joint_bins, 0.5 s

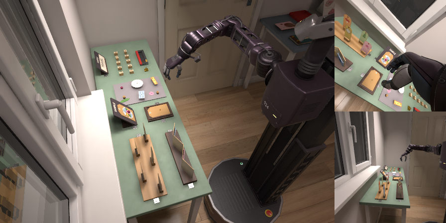R joints 77 92 -70 121 74 -64 34, 425 -355 284, 0 0 -100, 100 0 0, 30, tips 13 18 105, 18 60 106, 3 60 106, -10 61 102, -23 60 92. Torso joints 719. Base. Camera 702 488 1056, -18 -62 -76, -96 28 0

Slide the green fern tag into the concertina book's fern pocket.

122 48 124 90 85 111 161 57 128 129 127 128 124 127 128 128 127 128 128 128 128 128 128 128 128 128 128
